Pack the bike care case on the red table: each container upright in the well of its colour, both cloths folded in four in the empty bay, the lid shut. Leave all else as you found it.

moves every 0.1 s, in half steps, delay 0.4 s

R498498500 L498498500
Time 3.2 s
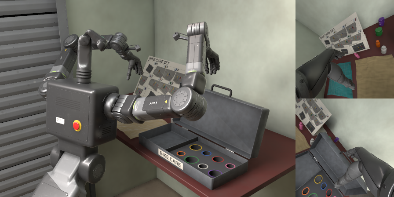C520 R558593584500600500553500585096t515488623i521606624m504606625r487607622l472604602e534596507 L480616669500600500447500415096t515512623i521394624m504394625r487393622l472396602e398578688

hold
Li501500500r500511501l500502501
Li502500500m501500500r500542494l502524507
Li502500500m502500500r502563467l506554496
Lr503550448l507560468
Ll505537455
Ll501510465
Ll500500486
Lr500499495l500499494
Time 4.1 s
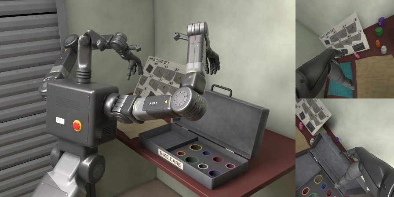C520 R558593584500600500553500585096t515488623i521606624m504606625r487607622l472604602e534596507 L480616669500600500447500415096t515512623i522395624m505394625r487424620l473412608e399578688

R496492500 L496492500
R494480498e500486496 L496480498e508504504
R494464496502500498500e500470494 L496464498502500498500e512500504
R496452496e496454492 L496452496e510488500
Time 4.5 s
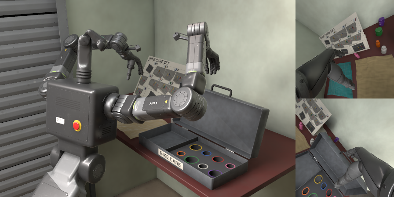C520 R558593584500600500553500585096t515488623i521606624m504606625r487607622l472604602e534596507 L480616669500600500447500415096t515512623i523394624m506394625r490461570l478461563e399578688

R496446498e492442494 L494446496e510484496
R496448500e492444494 L496450498e508480496
R498456502e496452494 L498460502e506478494
R498460502e496454492 L500462502e504476494
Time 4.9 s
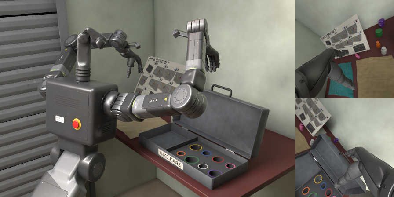C520 R558589584500600501553499585096t515488623i521606624m504606625r487607622l472604602e533592506 L480612669501600500447501415096t515512623i523394624m506394625r490460566l479461560e400578688

R498456502e496450494 L500458502e506474494
R498452502e496448494 L498454502e506474494
R500454502e496448494 L498456502e506474494
R500456502e496450496 L498458502e506474494
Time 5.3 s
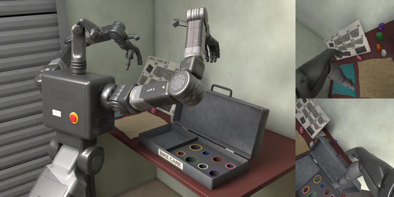C520 R557579583500600501553499585096t515488623i521606624m504606625r487607622l472604602e531580505 L480601668501600501447501415096t515512623i523394624m506394625r490460566l479461560e401574688

R500460504e498454496 L500462502e506478494
R498462504e500456498 L500462502498500500500e510482496
R498468504498500500500e502462498 L500468504e510488498
R500478504e506474498 L498480504e512500500
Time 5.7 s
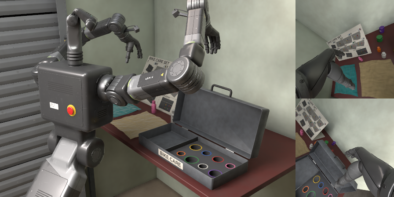C520 R558569584500600501553499585096t515488623i521606624m504606625r487607622l472604602e530569503 L480592668501600501447501415096t515512623i523394624m506394625r490460566l479461560e401568686

Re504490500 L498494504e512512502
hold
hold
L498494500500500500500
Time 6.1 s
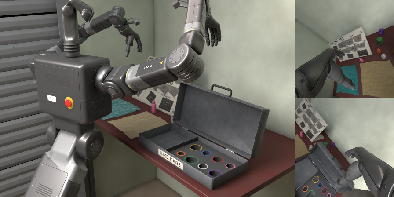C520 R558561584500600500553500585096t515488623i521606624m504606625r487607622l472604602e530559503 L480584669501600500447500415096t515512623i523394624m506394625r490460566l479461560e403565686

hold
B500500499
B500499494
B501496484
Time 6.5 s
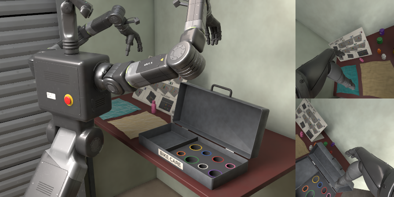C520 R558561584500600500553500585096t515488623i521606624m504606625r487607622l472604602e530558503 L480584669501600500447500415096t515512623i523394624m506394625r490460566l479461560e404566686

B502494474
B502492465
B502490456
B502488447
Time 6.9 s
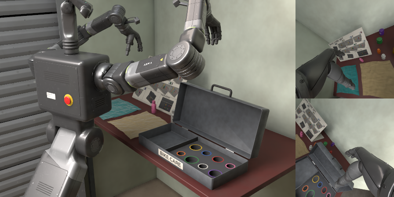C520 R558561583500600500554500584096t515488623i521606624m504606625r487607622l472604602e530558502 L481584669500600500446500416096t515512623i523394624m506394625r490460566l479461560e405566686

B503486440
B503485435
B503484430
B503483426
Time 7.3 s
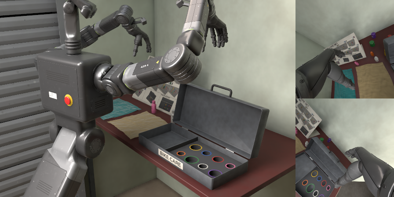C520 R562561568500600500562500578096t515488623i521606624m504606625r487607622l472604602e525558490 L493584661500600500438500422096t515512623i523394624m506394625r490460566l479461560e419566686

B503482421
B503482420
B503482420
R496496504500500500500 B503482420
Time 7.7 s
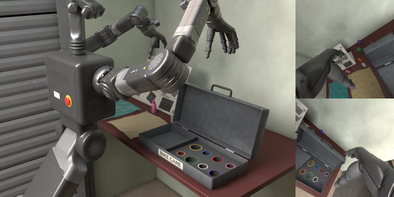C520 R563561538500600500576500565096t515488623i521606624m504606625r487607622l472604602e512558469 L514584643500600500424500435096t515512623i523394624m506394625r490460566l479461560e446566682

B503482424
B503483427
R498498502 B503484431
B503486437
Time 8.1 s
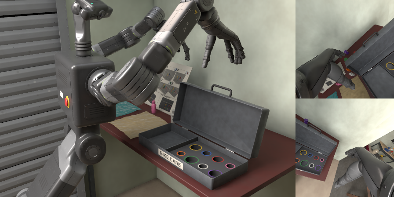C520 R557561502500600500590500544096t515488623i521606624m504606625r487607622l472604602e490558447 L535584615500600500410500456096t515512623i523394624m506394625r490460566l479461560e478566669

B503487442
B502489451
B502491459
B502493468
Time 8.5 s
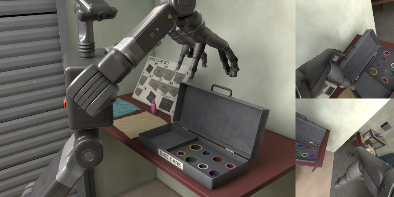C520 R543561470500600500597500523096t515488623i521606624m504606625r487607622l472604602e466558432 L547584585500600500403500477096t515512623i523394624m506394625r490460566l479461560e504566651

B501495477
B501497487
hold
hold
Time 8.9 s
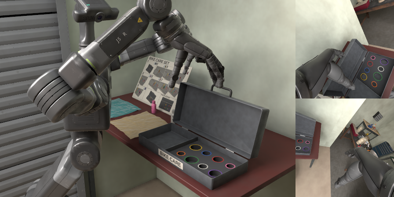C520 R531561452500600500600500509096t515488623i521606624m504606625r487607622l472604602e448558424 L551584565500600500400500491096t515512623i523394624m506394625r490460566l479461560e519566635

hold
hold
hold
L496498522500504500500t500498500i500505501m500502500e492494524
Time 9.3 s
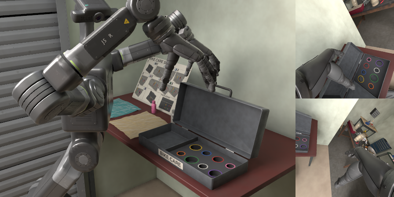C520 R525561445500600500600500503096t515488623i521606624m504606625r487607622l472604602e442557423 L552584557500600500400500497096t515512623i523394624m506394625r490460566l479461560e523566630

L492500546498508500500t500493501i500510501m500507500e478484560
L488500576496514500500t500488501i501514501m500512500e460478594
L486500594494518500500t500486501i501511500m500512500e444482614
L486504602494520502500t500490500i500504500m500511500e440506614
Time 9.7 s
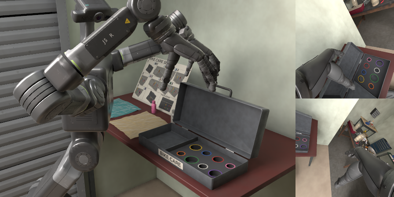C520 R525561446500600500600500503096t515488623i521606624m504606625r487607622l472604602e442558423 L552584557500600500400500497096t515512623i523394624m506394625r490460566l479461560e523566630

L490506600494522502500t500496500i500503500m500505500e442528600
L494508600494522502500t500497500
L498510600494522502500t500499500m500501500
L504512602492524502500
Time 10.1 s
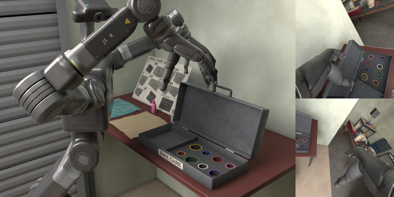C520 R526561445500600500600500503096t515488623i521606624m504606625r487607622l472604602e442557423 L550584568500600498400500504082t515502624i524407626m506403625r490460566l479461560e515563649

L506512600492524502500
L510514600492524502500
L514514600492524504500
L520516598492524504500
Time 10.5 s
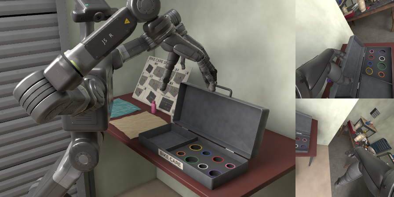C520 R525561445500600500600500503096t515488623i521606624m504606625r487607622l472604602e442558423 L548586592498600493402500522069t515495624i524412626m506411625r490460566l479461560e502571669

L526518596492524504500
L530520594492524506500
L532524592490524506500
L536528592490526506500
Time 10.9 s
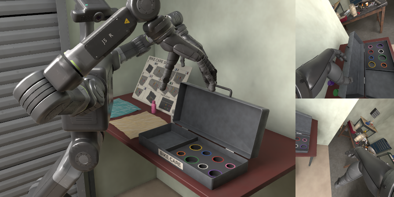C520 R525560446500600500600500503096t515488623i521606624m504606625r487607622l472604602e442558423 L549589611495599488407500537068t515495624i524412626m506411625r490460566l479461560e487580682

L536534588492526508500
L532546576492526508500
L528562562492526508500
L518580536494524506500
